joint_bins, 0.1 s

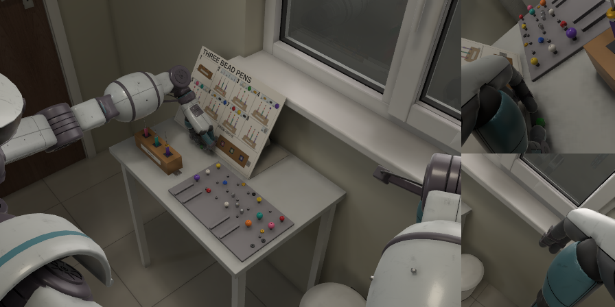R joints 63 103 -20 109 95 -64 16, 594 -582 1176, -1 0 -100, 100 0 -1, 119, tips 21 -14 152, 30 130 154, 6 130 155. L joints 86 25 -44 43 89 -83 -95, 885 234 732, 8 -7 -99, 12 99 -6, 11, tips 24 -36 133, 26 -80 135, 8 -55 93. Torso joints 417. Base. Camera -16 -640 1823, 57 47 -67, 64 -77 0

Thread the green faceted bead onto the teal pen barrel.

128 128 128 128 128 128 128 255 128 128 128 128 128 128 128 128 128 127 128 129 128 129 129 126 23 128 128 128 128 128 128 128 128 128 128 128 128 128
